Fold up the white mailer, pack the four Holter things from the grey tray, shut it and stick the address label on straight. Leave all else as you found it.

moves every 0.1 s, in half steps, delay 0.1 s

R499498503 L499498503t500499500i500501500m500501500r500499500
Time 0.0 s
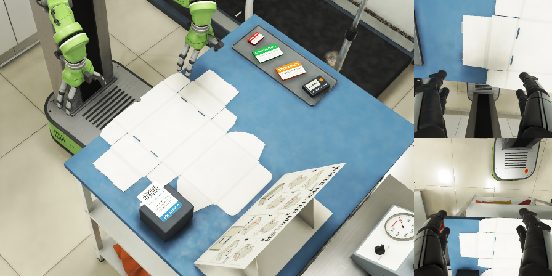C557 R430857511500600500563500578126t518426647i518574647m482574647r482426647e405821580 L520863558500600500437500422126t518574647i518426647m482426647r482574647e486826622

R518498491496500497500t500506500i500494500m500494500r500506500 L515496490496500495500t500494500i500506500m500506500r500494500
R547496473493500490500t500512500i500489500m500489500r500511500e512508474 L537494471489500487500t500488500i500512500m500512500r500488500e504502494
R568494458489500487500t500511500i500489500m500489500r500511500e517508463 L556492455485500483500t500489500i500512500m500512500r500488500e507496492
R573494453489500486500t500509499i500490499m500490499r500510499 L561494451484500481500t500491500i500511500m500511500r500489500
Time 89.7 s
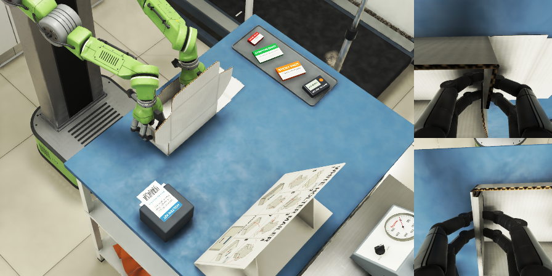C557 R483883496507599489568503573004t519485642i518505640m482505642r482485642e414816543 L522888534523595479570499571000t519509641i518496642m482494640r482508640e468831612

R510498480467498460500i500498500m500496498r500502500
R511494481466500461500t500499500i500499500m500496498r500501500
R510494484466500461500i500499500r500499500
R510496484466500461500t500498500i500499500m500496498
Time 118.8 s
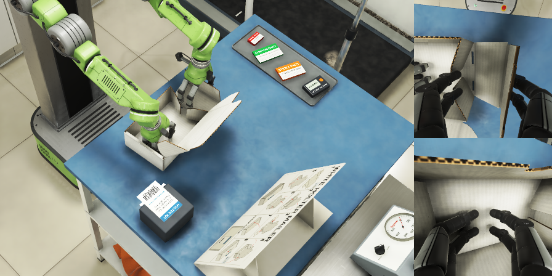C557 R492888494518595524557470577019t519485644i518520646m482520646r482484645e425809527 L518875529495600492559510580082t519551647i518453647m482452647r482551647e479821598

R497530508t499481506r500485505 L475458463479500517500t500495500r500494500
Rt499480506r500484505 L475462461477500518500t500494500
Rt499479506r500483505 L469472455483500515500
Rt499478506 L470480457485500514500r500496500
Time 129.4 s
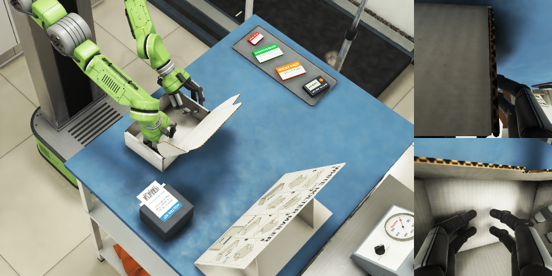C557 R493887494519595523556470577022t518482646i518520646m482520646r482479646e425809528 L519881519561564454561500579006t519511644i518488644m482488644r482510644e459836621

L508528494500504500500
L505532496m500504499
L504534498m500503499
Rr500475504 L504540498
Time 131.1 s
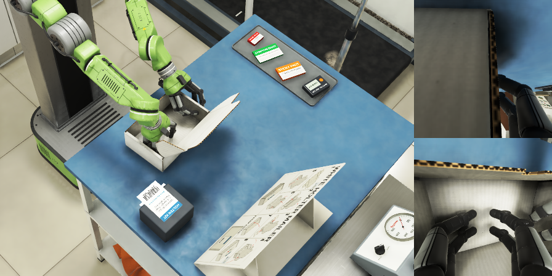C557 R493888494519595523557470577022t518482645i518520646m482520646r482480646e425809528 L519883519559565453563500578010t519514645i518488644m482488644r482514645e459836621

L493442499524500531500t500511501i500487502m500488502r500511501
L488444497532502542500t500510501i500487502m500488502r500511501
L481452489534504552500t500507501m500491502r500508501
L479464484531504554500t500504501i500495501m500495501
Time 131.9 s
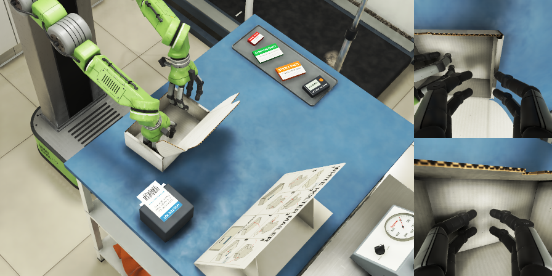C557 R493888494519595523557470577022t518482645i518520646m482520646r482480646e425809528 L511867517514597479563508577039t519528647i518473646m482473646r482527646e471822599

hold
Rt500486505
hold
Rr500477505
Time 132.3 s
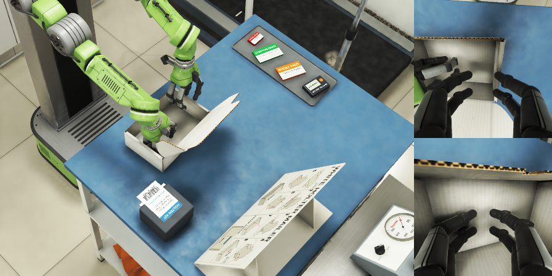C557 R493888494519595523557470577022t518482646i518520646m482520646r482480646e425809528 L510866517505598483563511577039t519528647i518473646m482473646r482527646e474819595

hold
hold
Rt501485504 L521494507498502510500
L548486517495504518500
L578482527483504511500
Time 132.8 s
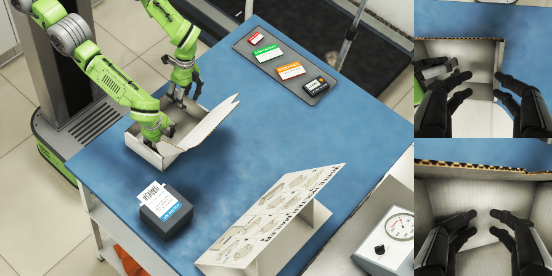C557 R493887494519595524556470577022t518482646i518520646m482520646r482480647e426808527 L511865517502598482563512576039t519528647i518473646m482473646r482527646e475818595

L591484531470504499500
L585484532462506490500
L569478524457508485500
L547470510455510480500
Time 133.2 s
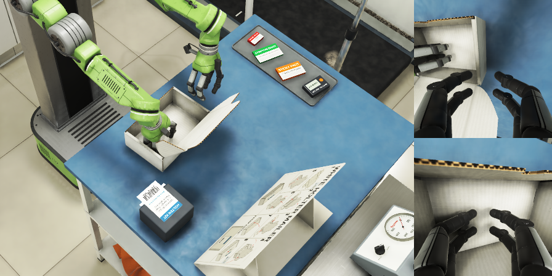C557 R493887493519595523557470577022t519482646i518520646m482520646r482480647e425808527 L527861523499594465566527570039t519528647i518473646m482473646r482527646e480820602

Rt500485503 L530462499452514479500
L522462494449516478500
Rt500484503r500477504 L520462495448516476500
L520462495448514476500
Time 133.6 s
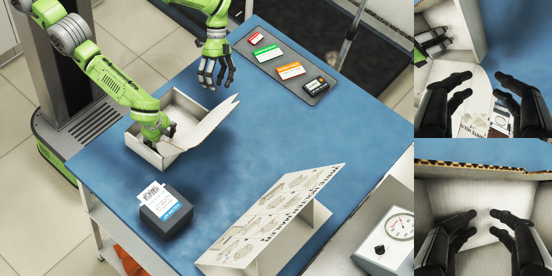C557 R493887494519595523557470577022t519482646i518520646m482520646r482480647e425809527 L535853524506576436576538552039t519528647i518473646m482473646r482527646e477827613

Rr500477504 L519462493452514479500
L513478494469510486500
L506492495486504494500
hold
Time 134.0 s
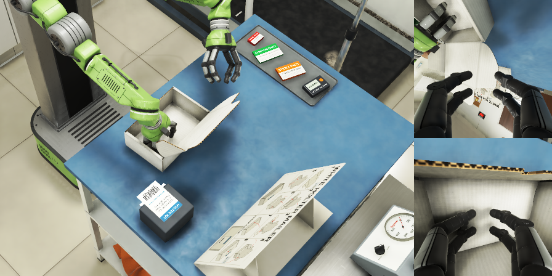C557 R493887494519595523557470577023t519481646i518520646m482520646r482479647e425809528 L539845523509552415586539533039t519528647i518473646m482473646r482527646e473831620

Rt500486504r500478504
L503506492
Rr500478504 L519518480496500495500
L538532464488502490500
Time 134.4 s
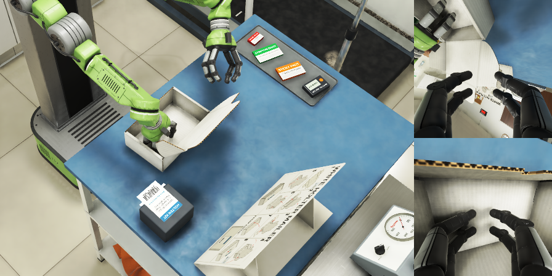C557 R493887494519595523557470577023t519481646i518520646m482520646r482479647e425809528 L539845523509550414586539532039t519528647i518473646m482473646r482527646e473831620

Rr500479504 L548542457485502487500
L543542457487502486500
L510528453492502493500
L478510451498498496500
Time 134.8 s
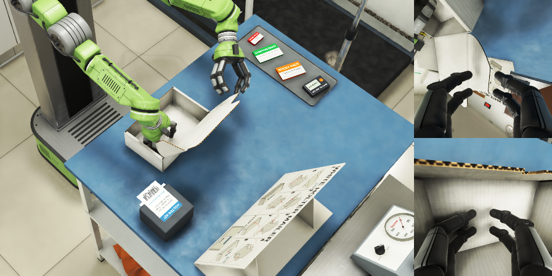C557 R493888494519595523557470577023t519481646i518520646m482520646r482479646e425809528 L547852515511542410590535527039t519528647i518473646m482473646r482527646e478831616

Rt499486504 L463498465509480491500
L464494484520462486500
Rr500479505 L471490494524452481500
L477490493523450480500
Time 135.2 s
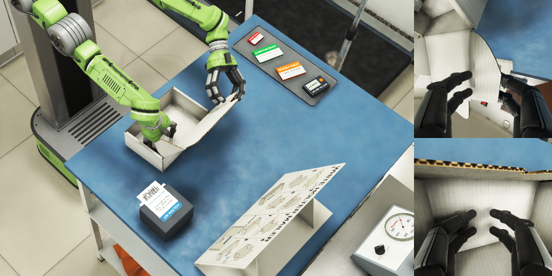C557 R493888494519595523557470577023t519481646i518520646m482520646r482479646e425809528 L542853509524546414588528539040t519529647i518473646m482472646r482527646e472832616

L480492490523448480500
L480490487523450480500
L477488485520456481500t500497499i500501500m500501500r500499500
L470484484515464486500t500494499i500507499m500506499r500494499
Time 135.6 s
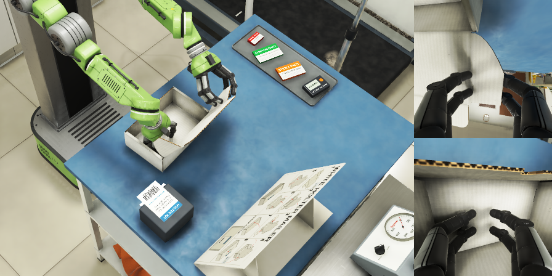C557 R493887494519595523557470577023t519481646i518520646m482520646r482479647e425809528 L539851510557553437571507570043t519532647i518473646m482473646r482527646e466831614

Rr500480505 L464484484506482495500t500490497i500512497m500512497r500489497
L459482484498502501500t500490498i500511497m500511497r500489497
Rt499486504 L459486484491520509500t500500501i500494501m500494501r500505501
L460488482486532513500r500508502
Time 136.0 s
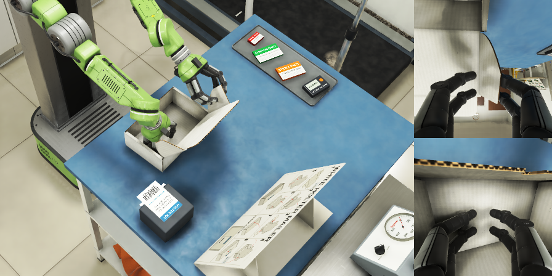C557 R493888494519595523557470577022t519482646i518520646m482520646r482480647e425809528 L532848508567552448561500579025t519524645i518482644m482482644r482522645e464830611

L466490481483540515500t500505501r500508502
L469494477479544517500t500502500r500504501
L476500469481542516500
L483504461484534512500t499498500r500499500
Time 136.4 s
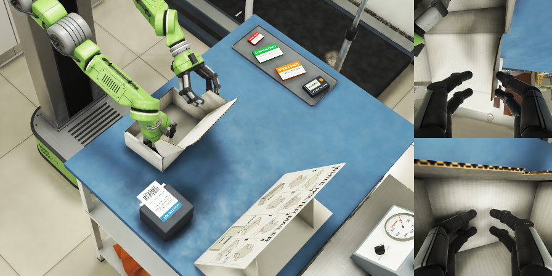C557 R493887494519595523557470577023t519481646i518520646m482520646r482480647e425809528 L524845504546551427579515560042t519531647i518473646m482473646r482532647e463831617

Rr500480504 L492512455486524509500t499497499r500497499
L496518455492514506500t500496499r500495499
L500514469497508504500r500496499
L498504487502502504500t500497500
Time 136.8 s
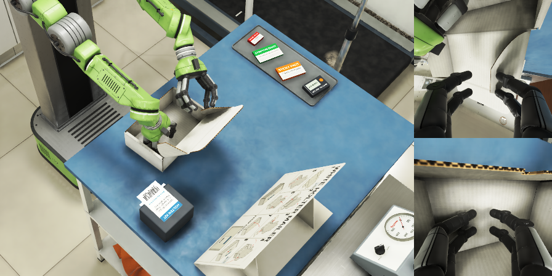C557 R493887494519595523557470577023t519481646i518520646m482520646r482480647e425809528 L521847496529545416587526543041t518530647i518472646m482472646r482531647e466831614

L485488514515492508500
L472474529527484514500t500498500
L481478525523486511500
Lt501500500
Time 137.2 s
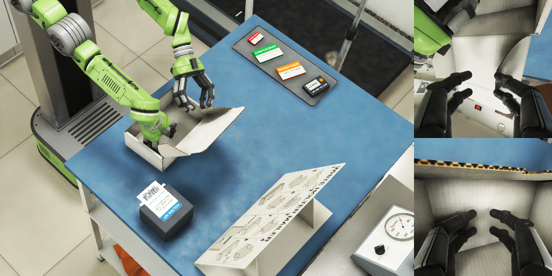C557 R493887494519595523557470577022t519482646i518520646m482520646r482480647e425809527 L518845498529554421583526549039t518527647i518472646m482472646r482529646e466830613

Lt500501500
hold
L501502497t500501500
hold
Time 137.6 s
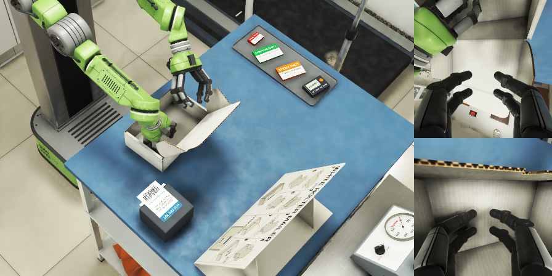C557 R493888494519595523557470577022t518482646i518520646m482520646r482480647e425809527 L517844499530558424581526552039t518527647i518472646m482472646r482529646e466829612

L499500498
hold
Rt499485503
hold
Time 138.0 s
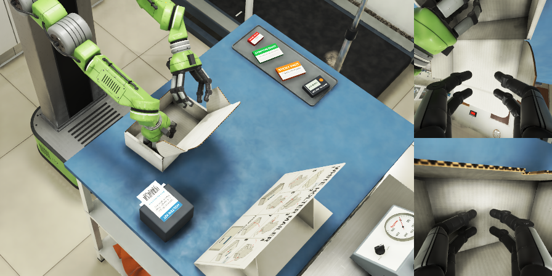C557 R493888494519595523557470577022t518482646i518520646m482520646r482480646e425809527 L517843500530558424581526552039t519528647i518472646m482472646r482529646e466829613

hold
Rt499485504 L512486492518518487500t500506500i500494500m500494500r500505500
L521468488535536472500
L528456484544546463500t500505500r500505500
L526460485546546462500
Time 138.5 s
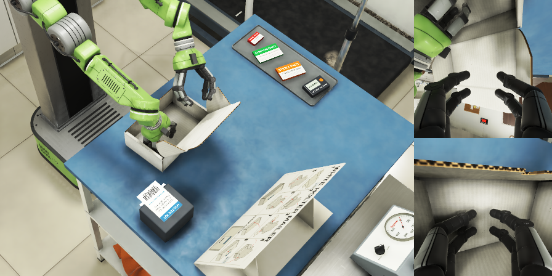C557 R493888494519595523557470577023t518481645i518520646m482520646r482480646e425809528 L519839499526566429591508541049t519533647i518468646m482468646r482532646e469826608

L523460484546546462500
L523460484545546465500i500499500
L523460484545546465500
L523458484544544463500
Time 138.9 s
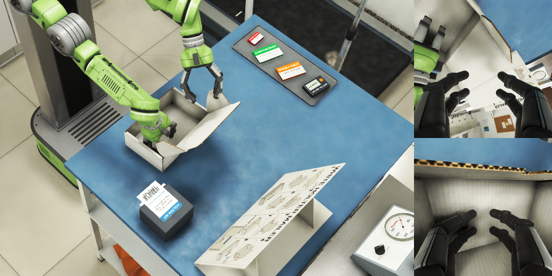C557 R493888494519595523557470577023t518481645i518520646m482520646r482480646e425809528 L524831497525579444597475506051t519534647i518466646m482467646r482534646e476816594

L522460485544544463500
Rr500480505 L523460484544544463500
L523462484546546462500
L519464484542542464500
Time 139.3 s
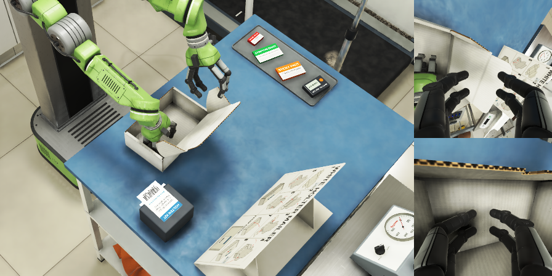C557 R493888494519595523557470577023t518482645i518520646m482520646r482480646e425809528 L529823495531587462582455466051t519534647i518466646m482467646r482534646e480805582

L513478489527526478500
hold
L504502498502502499500
Rt499484505 L502500499
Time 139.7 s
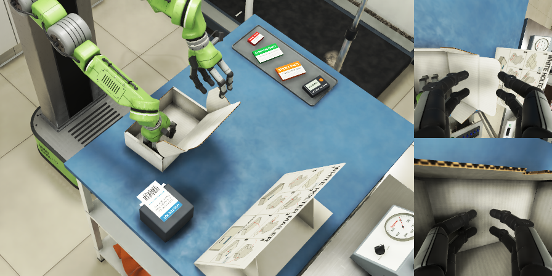C557 R493888493519595523557470577022t518482645i518520646m482520646r482480646e425809528 L531819493537588471569452446051t519534647i518466646m482467646r482534646e481798575

hold
L505504493
L526520476502498504500
L550538460504498505500
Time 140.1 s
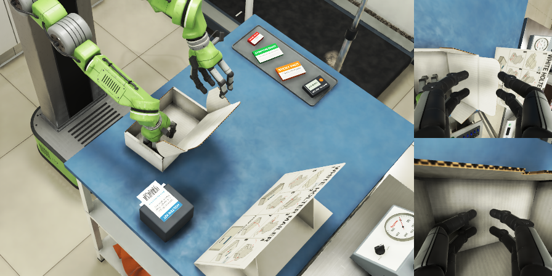C557 R493887494519595523557470577022t518482646i518520646m482520646r482480647e425809527 L532819493537588470569452445051t519534647i518466646m482467646r482534646e481798575

L562550450505500506500
L558552454503500507500
Rt499484504 L526554481
L490558507497500499500
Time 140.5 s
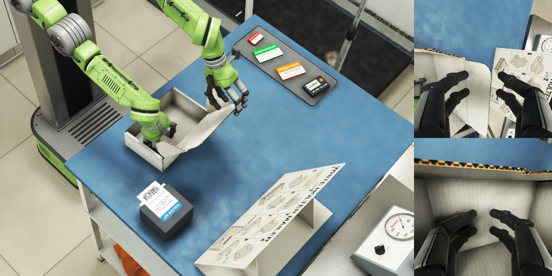C557 R493888493519595523557470577022t518482646i518520646m482520646r482480647e425808528 L543828485533591474572458444051t519534647i518466646m482467646r482534646e488790568

L472544520487500482500
L474518519474500468500
Rr500479504 L477508516467500460500
L480506514466500457500
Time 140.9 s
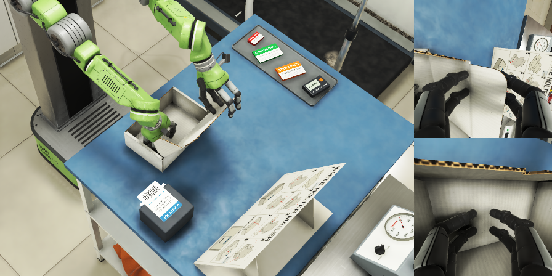C557 R493888493519595523557470577022t518482646i518520646m482520646r482480647e425809528 L538835488545582464565442450052t519534647i518466646m482466646r482534646e482804575

L484510512466500457500
Rr500479504 L486514511466500457500
Rt499483503 L487518511466500457500t500496500i500504500m500504500r500496500
Rr500479504 L487524511465500455500t500492499i500509499m500509499r500491499
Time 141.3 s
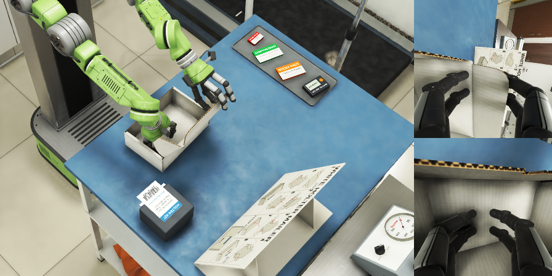C557 R493887493519595524556470577022t518482646i518520646m482520646r482480647e426808527 L535834491566555448543416467054t519537647i518467646m482467646r482534646e471821590

L485528514465498455500t500488498i500513498m500513498r500486497
L479532517469500459500i500510498m500510498r500489498
Rt499484504 L471538518480502472500t500493499i500502500m500501500r500497500
L470540521489502487500t500499500i500495501m500495501r500503501
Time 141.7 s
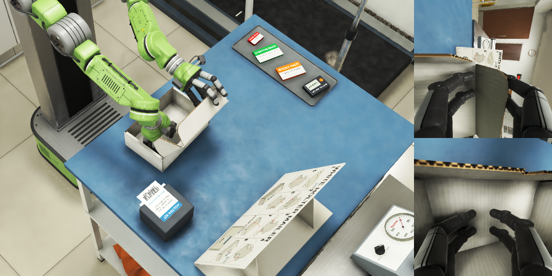C557 R493888494519595523557470577023t518481646i518520646m482520646r482479646e425809528 L532836494577522440517402487036t519531646i518478644m482479644r482523645e464831603

L471542518496500495500t500501500i500493501m500493501r500506501
Rt499485504 L477548516t500502500i500493501m500494501
L483552511t500497501i500500501m500500501r500497501
L490558507t500496501r500494500
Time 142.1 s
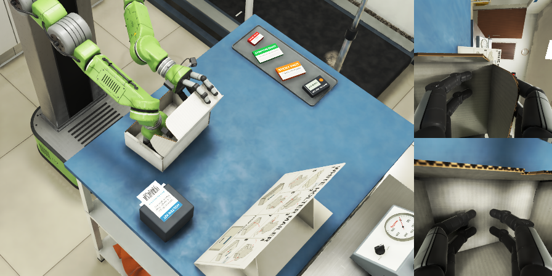C557 R493887494519595523557470577023t518481646i518520646m482520646r482479647e425809528 L526843498577517439514401490047t519535646i518472645m482472646r482534647e461834610

Rr500480504 L495564503i500502500m500502500
L499566498
Rt499486504r500481504 L501552497i500499500m500499500r500489498
L501518497r500492499
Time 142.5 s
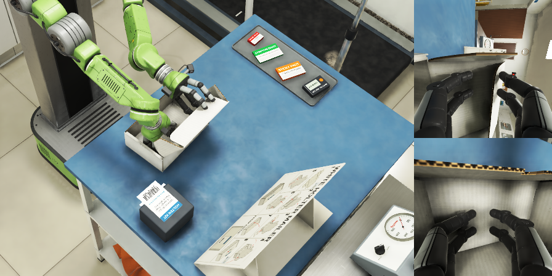C557 R493888494519595523557470577023t518481646i518520646m482520646r482479646e425809528 L525852499577517439514401490045t519534648i518474646m482474646r482534647e460835612

L489478510506500508500
L475446521512500516500
Rr500480505 L461424530518500523500
Rt499485505 L457424530521500525500
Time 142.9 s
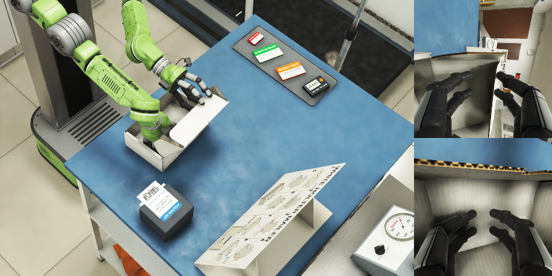C557 R493888494519595524557470577023t518481646i518520646m482520646r482480646e425809527 L521846502576525440520403485042t519531647i518473646m482473646r482530647e460835614

L471452518515500517500
L488482503508500507500t500501500i500496501m500496501r500502500
Lt500504500i500493501m500493501r500506500
Rt499486504 Lr500507500
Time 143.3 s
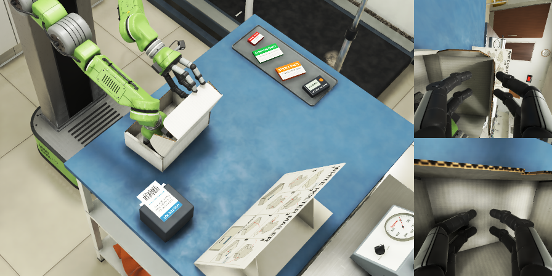C557 R493887494519595523556470577023t518481646i518520646m482520646r482480647e426808527 L516837506573537442529407477043t519531647i518471646m482471647r482530647e459833616

Lm500496500r500506500
Lr500501500
L503504496
hold
L505504496r500499500
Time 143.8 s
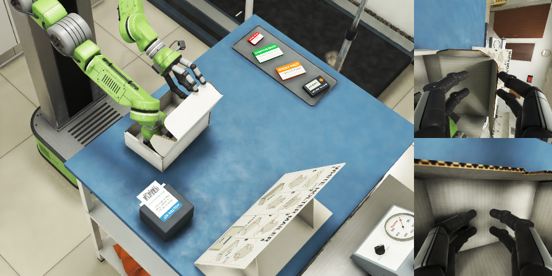C557 R493887493519595523556470577022t518482646i518520646m482520646r482480647e426808527 L516837506573537442530407477052t519535647i518466647m482466647r482535647e459833615

Rr500480504 Lt500499499
hold
Rt500485503
Rt500480503i500505500m500505500r500475503 L504504513495488507500t500505500i500494500m500494500r500505500
Rt500475502i500508500m500508500r500470502 L508508540485466519500t500509500i500491500m500492500r500508500
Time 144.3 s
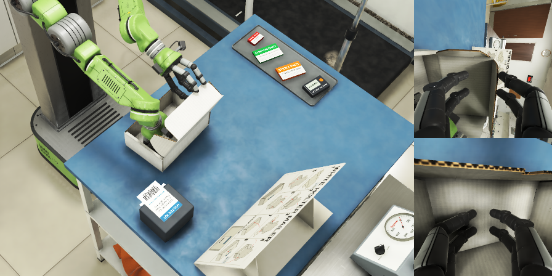C557 R493887493519595523556470577022t518482646i518520646m482520646r482480647e426808527 L516838506573537442530407477052t519535646i518466647m482466647r482535647e459833615

Rt500474502r500469502 L509510560478448528500t500510500
Rt500474502r500469502 L512510565477442531500t500504500e498502492
Rt500475503m500502500r500469502 L514508565477442531500m500498500e501500488
Rt500476503r500470502 L514508565475440532500e504496485
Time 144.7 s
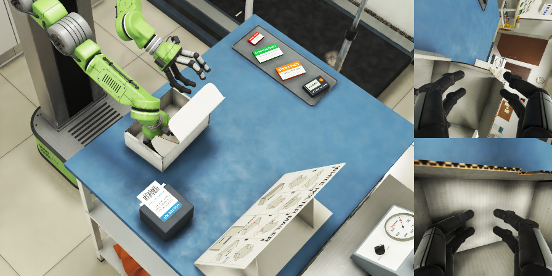C557 R494887494519595523556470577035t518476645i518527647m482527647r482475646e426809528 L518839518581543460548412501070t519544646i518458647m482459647r482542647e458833615

R484522503505502502500r500470502 L515508564475440532500t500499500e506492484
R481494502505506502500t499476503r500470502 L523510565477440531500e509494482
R478460504504508500500t500486503i500499500m500499500r500484503 L539516568477440531500
R474428510t500510500i500491498m500491498r500513499 L561522570475440532500
